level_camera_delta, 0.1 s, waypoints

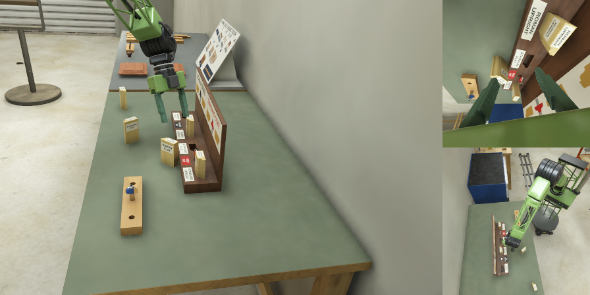R -114 472 1003, 27 91 -32, 75 1 66, 72. Camera 601, 4 49 87, 100 -7 0

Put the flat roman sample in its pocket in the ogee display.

R491500482500528501500
